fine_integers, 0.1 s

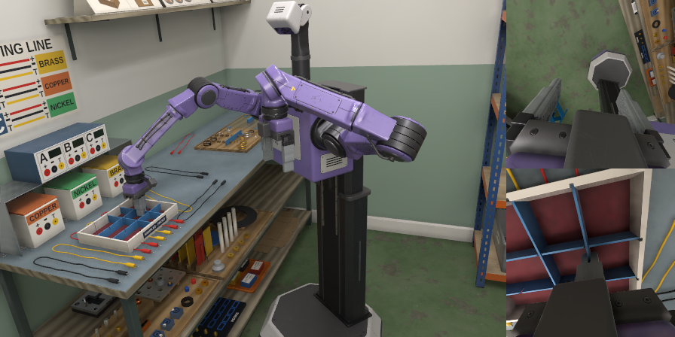R 614 -218 28, 0 0 -100, -78 -62 0, 2. L 317 281 302, 0 0 -100, 0 -100 0, 94. Base. Camera 840 1213 714, -40 -84 -37, -88 46 -8
61387,-21763,2762,28267,-13621,47,232,31726,28122,30197,31412,15,17,9400,0,0,0

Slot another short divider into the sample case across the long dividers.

61401,-21765,2653,28266,-13620,47,2032,31761,28099,30195,31414,15,13,9400,2,2,1
